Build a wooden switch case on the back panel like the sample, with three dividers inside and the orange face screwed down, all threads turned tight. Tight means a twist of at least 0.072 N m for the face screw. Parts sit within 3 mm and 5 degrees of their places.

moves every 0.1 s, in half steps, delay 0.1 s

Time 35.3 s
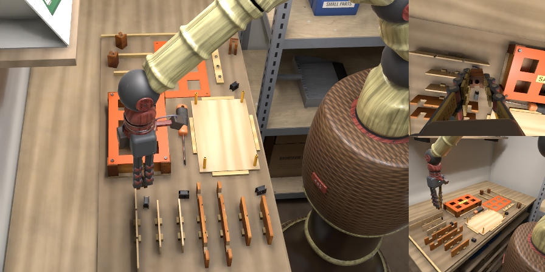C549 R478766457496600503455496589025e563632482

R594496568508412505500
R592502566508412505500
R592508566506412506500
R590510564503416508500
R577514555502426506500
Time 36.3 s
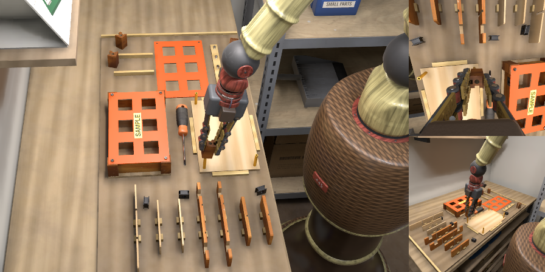C549 R514774483483598498402483490025e586621495

hold
hold
R502500504
R500506506
R500508504
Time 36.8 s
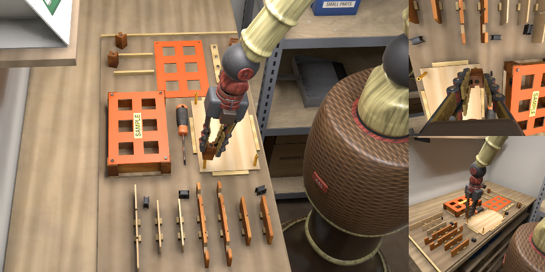C549 R514775483483598498402483491025e585621495

R500504502
R500500500500500502500
R498498500
R496496502
R494496504
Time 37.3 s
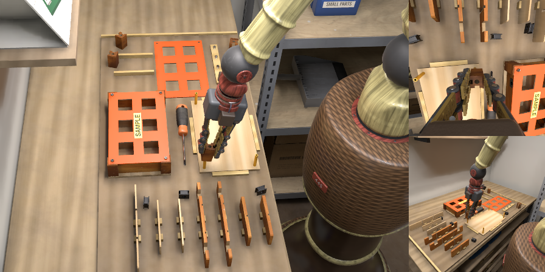C549 R513776483482598498402482491025e584622495

R496498500
R498498496500500498500
R496498498501500492500
R496500502501500484500
R496502504501500480500
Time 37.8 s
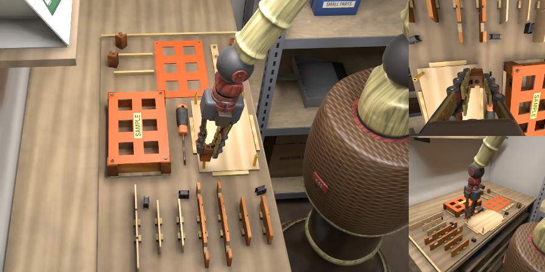C549 R512776483488599498401488491025e580623495

R498502502501500482500
R502500500501500488500
R504500500500500494500
R504500502
hold
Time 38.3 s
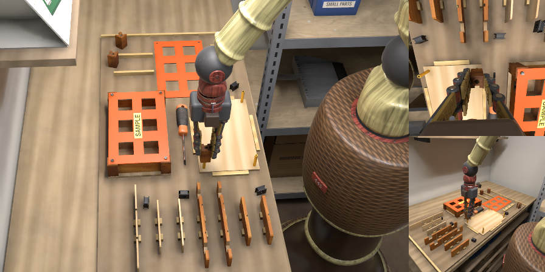C549 R511777483500600499400499490025e575625495

hold
hold
R502508500
R502518500
R502522500502500500500
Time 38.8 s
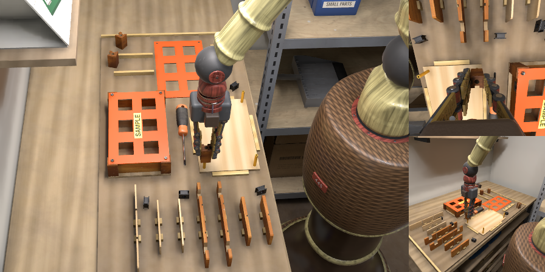C549 R511780483500600499400499490025e574626494

R502520500
R504520500
R502518500
R502514500
R502510500
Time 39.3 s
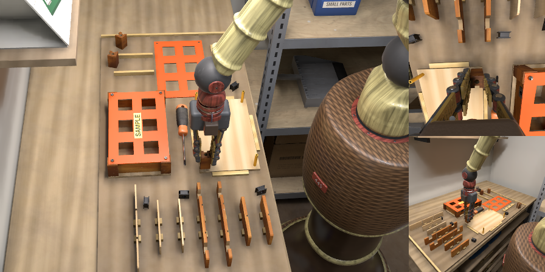C549 R511786483500600500400500490025e570629493

hold
hold
hold
hold
R502498500500500500517
hold
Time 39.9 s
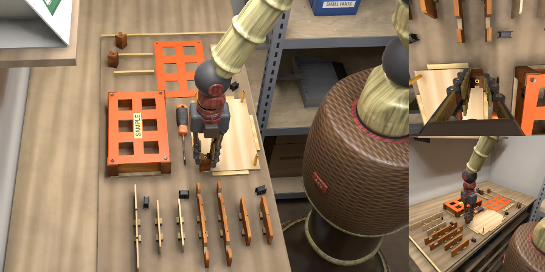C549 R511787483500600500400500490025e569630493

R502496500
hold
hold
hold
hold
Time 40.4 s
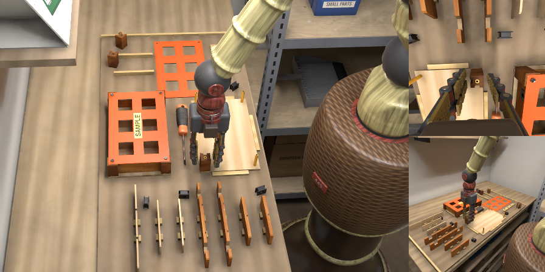C549 R511786483500600500400500490042e569630493

hold
R502486500
R502464500
R502450500
R504450500
R502464500
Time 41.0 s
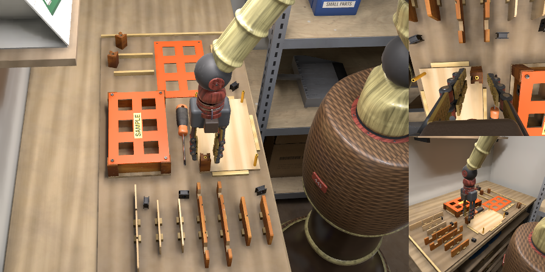C549 R512778483499600500400499490042e575625494

R502482500
hold
hold
hold
R506492524500502500500
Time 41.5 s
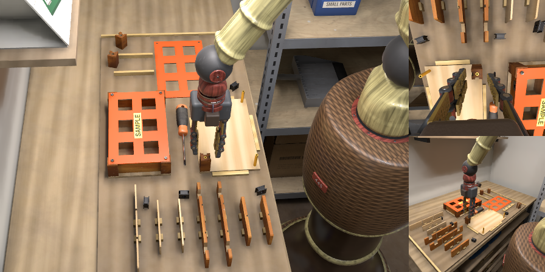C549 R511776483500600500400500490042e576624494

R511486549500504500500
R517480577500504500500
R520478595500504500500
R521476608500506500500
R521476612
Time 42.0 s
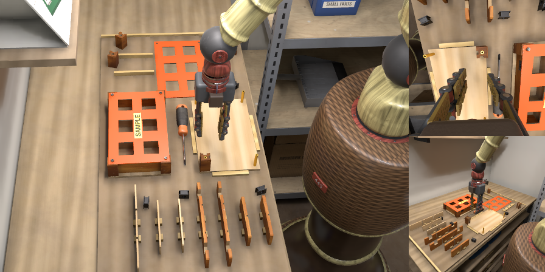C549 R515772501500600499400500494042e582621504

R523478614502504500500
R523482614502506500500
R525486614502506498500
R525492614502506498500
R523494614502506500500
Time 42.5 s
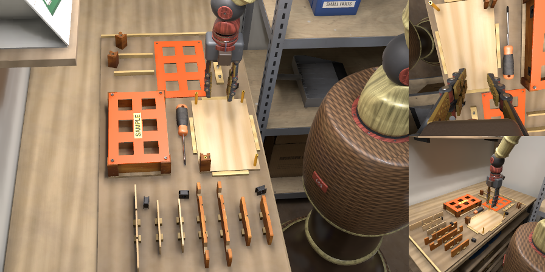C549 R521768532500600498400500499042e587619516

R523498616504506500500
R525500616504506498500
R525504614502506498500
R523508614502506500500
R523514614
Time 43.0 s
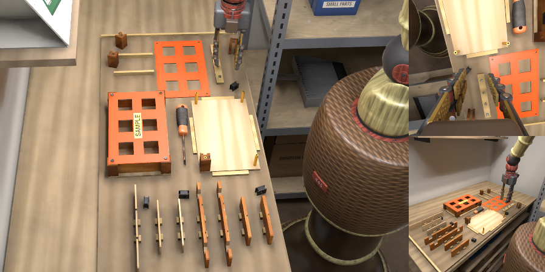C549 R527769563500600498400500505042e587622530

R523516614504504500500
R523518612504506500500
R523520606504506500500
R520520597502504498500
R515520571502504498500
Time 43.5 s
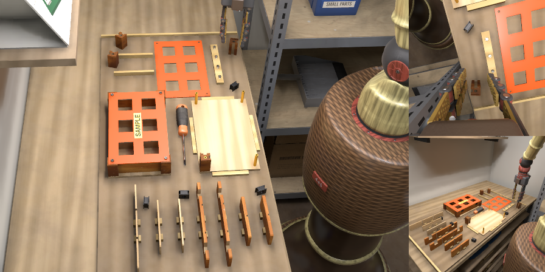C549 R533774593500600499400500509042e585629546

R509522543
R505514516
hold
hold
hold
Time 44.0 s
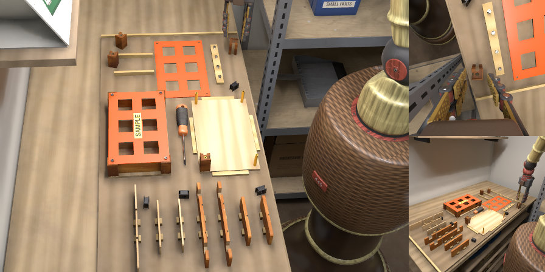C549 R535778601500600499401500511042e584632550

R502512500502504502500
R502526500502508502500
R502530500
R502526500
R502526498
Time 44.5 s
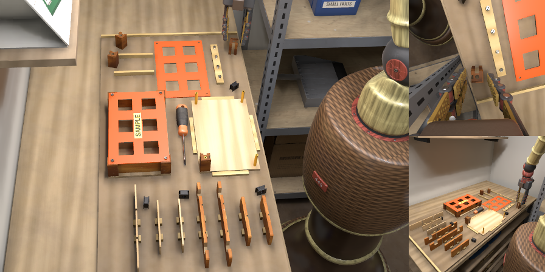C549 R535784602500600500401500514042e582635553

R504522498
R502510498
R502500500
hold
R504496498500500500472
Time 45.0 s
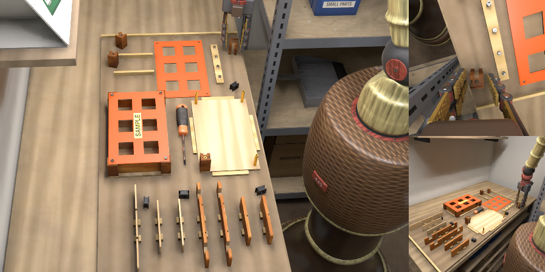C549 R535788602500600500401500514042e580637554

R502496498
hold
hold
hold
hold
hold
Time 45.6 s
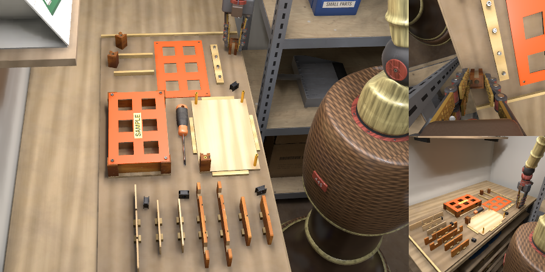C549 R535788601500600500401500514026e580637554

hold
hold
hold
R504474500
R504450500
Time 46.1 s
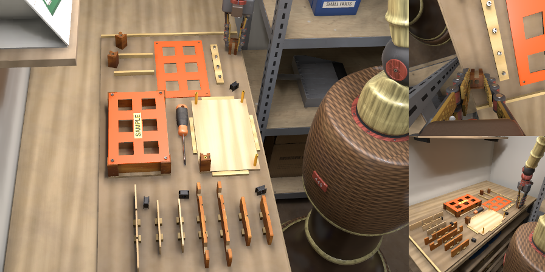C549 R535785602500600501401500514026e581636553

R502434500
R504432494
R503432484500510500500
R504440466500522502500
R508458432502542504500
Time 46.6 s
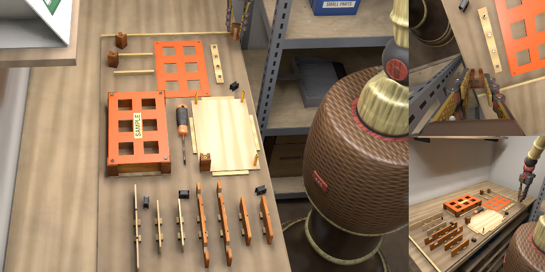C549 R535769596498600501403498526026e588626544

R510474404503560508500
R511484390503568508500
R513488391503570508500
R513496395504570506500
R510500398504568506500
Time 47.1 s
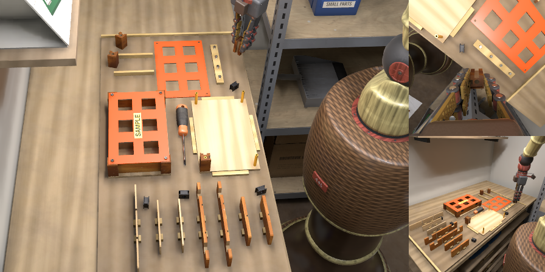C549 R537766570494599509434490574026e597618525

R510506402504564506500
R510508406506562504500
R509512414506558502500
R509516428504552502500
R507522448502536502500
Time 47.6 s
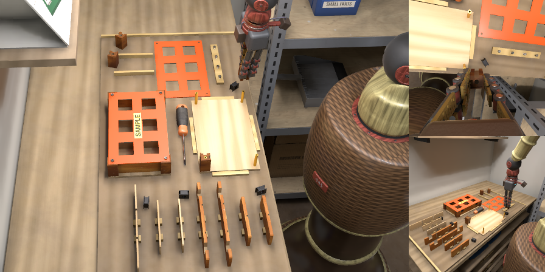C549 R539769546498598517484483597026e600617513

R506528472500516502500
R503524490
hold
R502500500
hold
